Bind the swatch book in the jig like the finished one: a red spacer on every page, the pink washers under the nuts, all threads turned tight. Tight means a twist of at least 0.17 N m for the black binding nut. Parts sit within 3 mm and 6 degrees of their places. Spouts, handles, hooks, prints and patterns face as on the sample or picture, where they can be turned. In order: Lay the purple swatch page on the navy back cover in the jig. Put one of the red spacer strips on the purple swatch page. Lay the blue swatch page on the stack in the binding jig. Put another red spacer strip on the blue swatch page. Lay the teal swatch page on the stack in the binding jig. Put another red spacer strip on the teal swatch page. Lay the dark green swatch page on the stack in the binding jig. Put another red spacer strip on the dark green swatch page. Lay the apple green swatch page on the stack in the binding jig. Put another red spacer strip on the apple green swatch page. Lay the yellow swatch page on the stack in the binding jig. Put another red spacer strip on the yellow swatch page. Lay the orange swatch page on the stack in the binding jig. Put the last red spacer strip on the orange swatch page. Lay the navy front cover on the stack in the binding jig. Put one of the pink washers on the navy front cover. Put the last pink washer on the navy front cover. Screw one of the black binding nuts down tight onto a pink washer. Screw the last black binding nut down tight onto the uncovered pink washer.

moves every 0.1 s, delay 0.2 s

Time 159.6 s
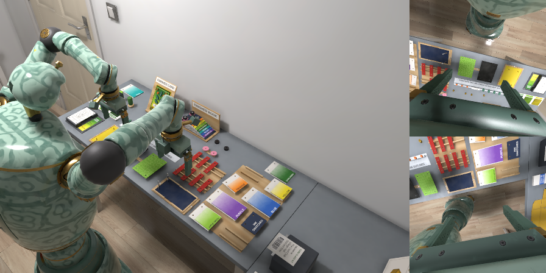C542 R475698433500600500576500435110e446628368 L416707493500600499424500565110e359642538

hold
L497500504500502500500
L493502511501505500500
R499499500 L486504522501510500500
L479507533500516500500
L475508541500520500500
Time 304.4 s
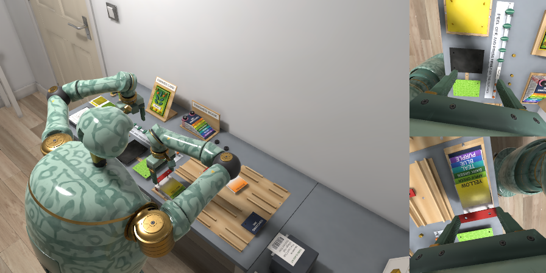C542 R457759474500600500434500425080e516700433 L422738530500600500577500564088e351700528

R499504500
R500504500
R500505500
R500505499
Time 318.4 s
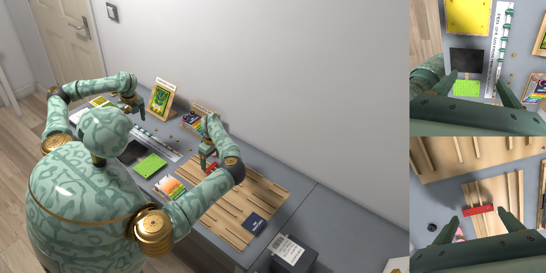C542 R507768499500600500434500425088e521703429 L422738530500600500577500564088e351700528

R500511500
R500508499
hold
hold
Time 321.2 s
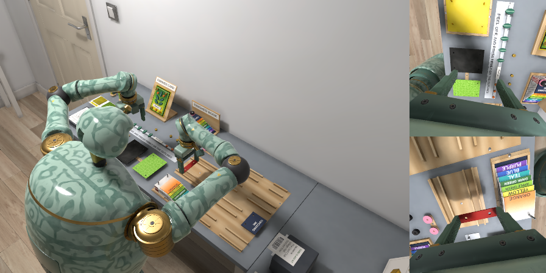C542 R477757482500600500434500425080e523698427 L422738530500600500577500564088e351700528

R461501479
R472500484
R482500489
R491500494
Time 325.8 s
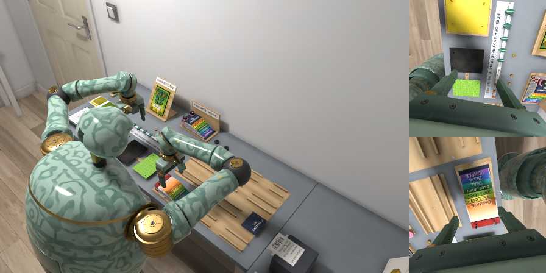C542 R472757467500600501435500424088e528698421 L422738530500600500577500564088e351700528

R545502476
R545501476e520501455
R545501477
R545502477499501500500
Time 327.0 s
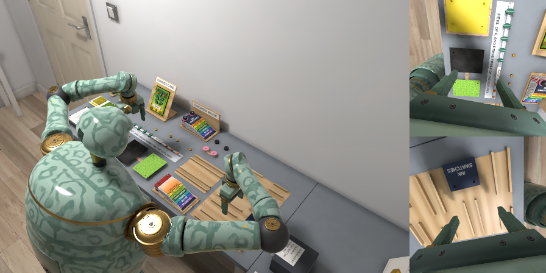C542 R533760435500600501434500425088e543698365 L422738530500600500577500564088e351700528

R524512488
R510514495
R502509499
R500503500500500500500
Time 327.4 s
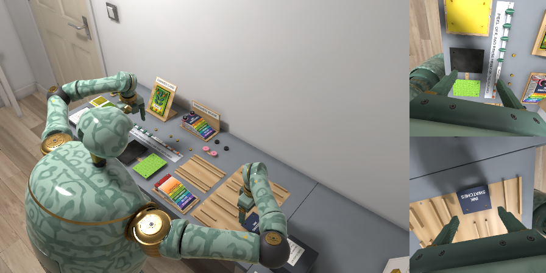C542 R542764431500600500434500425088e542700359 L422738530500600500577500564088e351700528

hold
hold
hold
R499504500
R500509500
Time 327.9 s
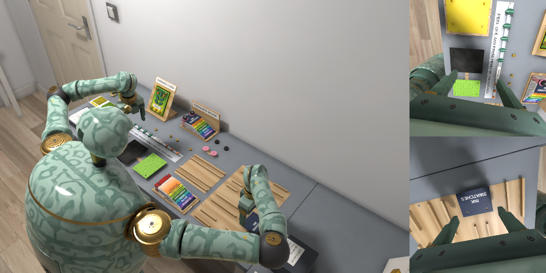C542 R542765431500600500434500425088e543700359 L422738530500600500577500564088e351700528

R501512501
R500513501
R500512500
R500509499
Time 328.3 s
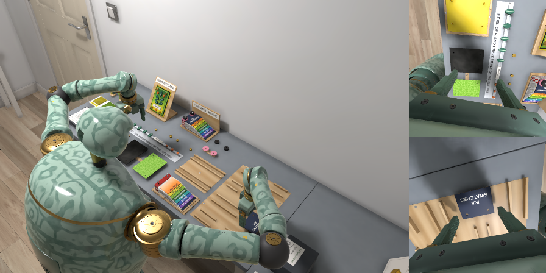C542 R543769432500600500434500425088e543702360 L422738530500600500577500564088e351700528

hold
hold
R499500500500500500488
hold
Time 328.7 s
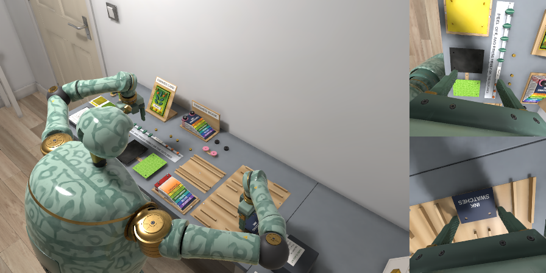C542 R543773431500600500434500425088e543703360 L422738530500600500577500564088e351700528

hold
hold
hold
R500499500500500500495
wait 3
R500492499
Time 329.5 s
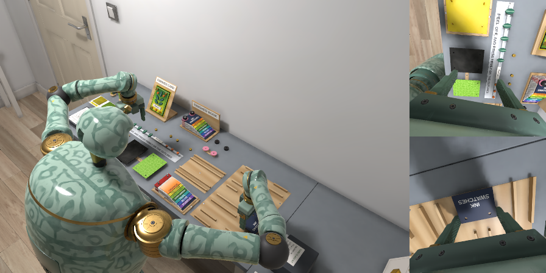C542 R543773432500600500434500425080e543703360 L422738530500600500577500564088e351700528

R499483499
R497469501
R493461503
R479468510
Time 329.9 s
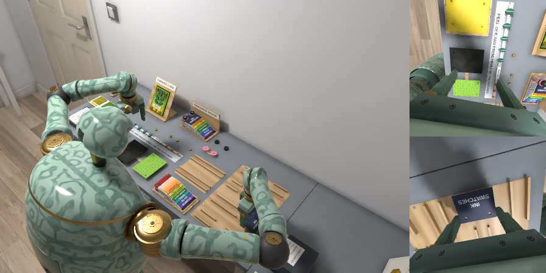C542 R542766432500600500434500425080e543701360 L422738530500600500577500564088e351700528

R464483517
R456494522
R454499522500500500500
R454500522e501497535
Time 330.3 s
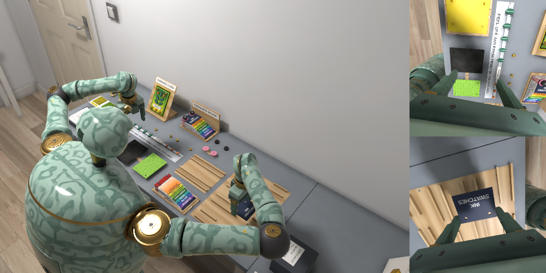C542 R529757438500600500434500425080e543697367 L422738530500600500577500564088e351700528

R453500522
R453500523
R454500523
R454500522
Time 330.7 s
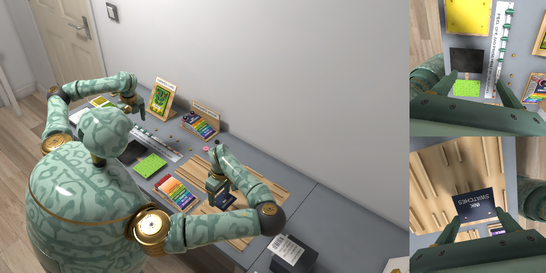C542 R509757448500600500434500425080e543696385 L422738530500600500577500564088e351700528

R454501522
R454501523501500500500
R453500523
R453500523
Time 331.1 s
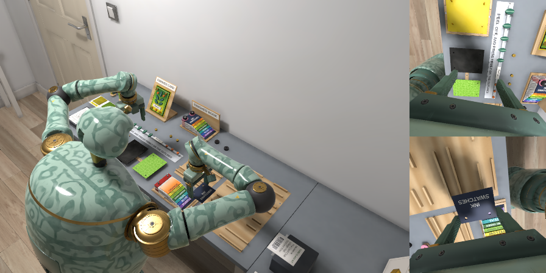C542 R489757458500600499434500425080e537698405 L422738530500600500577500564088e351700528

R454500523
R455500522
R459500520
R468500515
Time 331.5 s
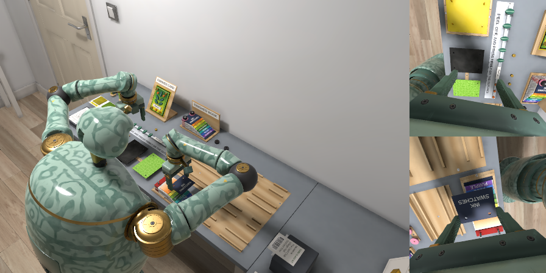C542 R466757469500600499434500425080e526699424 L422738530500600500577500564088e351700528

R480500510
R491500505
R497500501
hold
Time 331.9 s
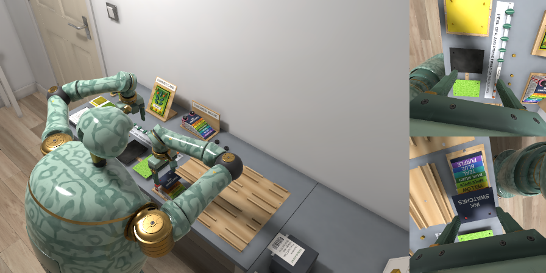C542 R459758472500600500434500425080e518699431 L422738530500600500577500564088e351700528

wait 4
R499500500
R498500502
R497501503
R496501503
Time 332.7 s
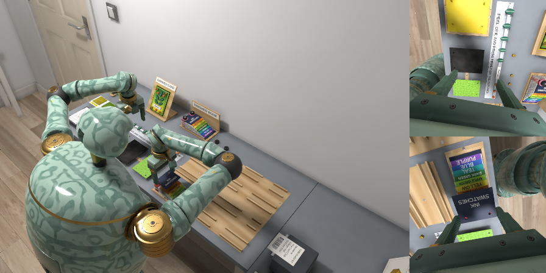C542 R458758473500600500434500425080e518699432 L422738530500600500577500564088e351700528

R496501502
R496502502
R497503501
R499504501
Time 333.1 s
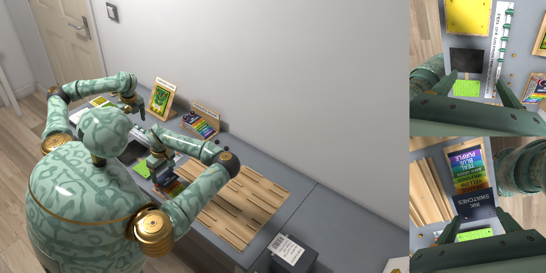C542 R457759474500600500434500425080e516700433 L422738530500600500577500564088e351700528

R500504500501499500500
R500504500
R499505499500500500500
R499505499
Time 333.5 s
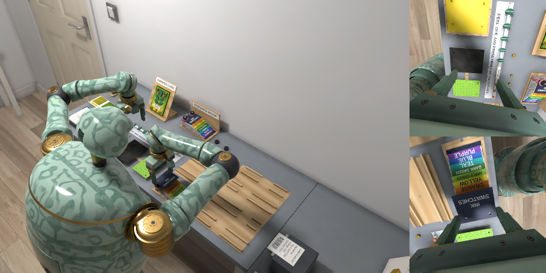C542 R457761474500600501435500424080e516701433 L422738530500600500577500564088e351700528

R500505499
R500504500
R500504500
R500504499
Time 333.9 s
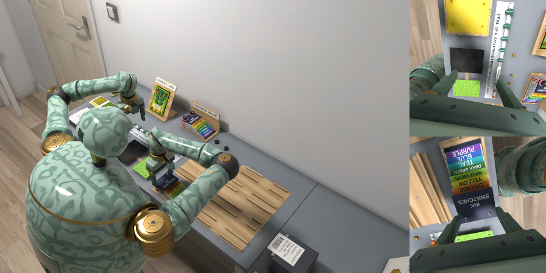C542 R456763474500600500434500425080e516702433 L422738530500600500577500564088e351700528

R500503499
hold
hold
hold
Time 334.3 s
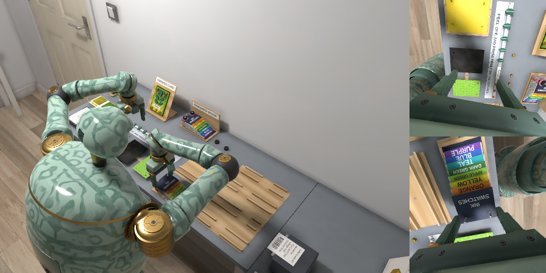C542 R457764474500600500434500425080e516703433 L422738530500600500577500564088e351700528

R499500500
R500501500500500500510
R500501500500500500508
hold
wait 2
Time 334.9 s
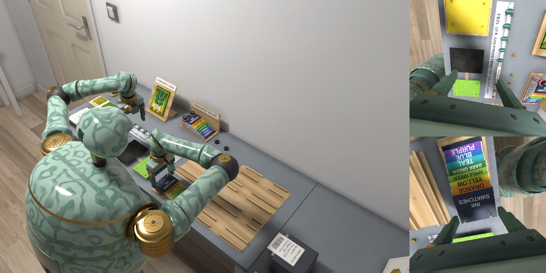C542 R457765474500600500434500425088e516703433 L422738530500600500577500564088e351700528

hold
R500491499
R502482498
R511473493
R523470486
R534476479e528487470
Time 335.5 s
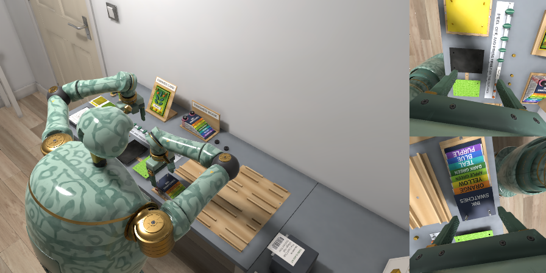C542 R458758473500600500434500425088e518699432 L422738531500600500577500564088e351700528

R542485474e532493462
R545490473e531493457
R546491472e528493454
R546490472
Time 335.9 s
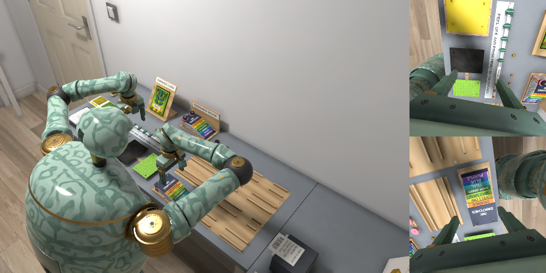C542 R473751465500600501435500424088e531694416 L422738530500600500577500564088e351700528

R546491472
R545491472
R545491472
R546490473
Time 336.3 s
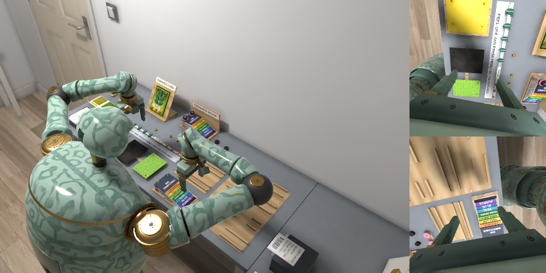C542 R495746452500600501435501424088e540692394 L422738530500600500577500564088e351700528

R546491473
R545491472499500500500
R545490472
R545490474
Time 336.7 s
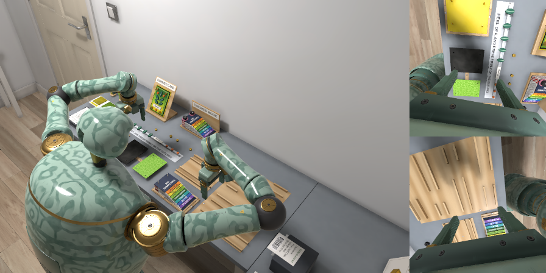C542 R512743442500600501435501424088e543690373 L422738530500600500577500564088e351700528

R543492475
R533494480
R521496487
R510498494
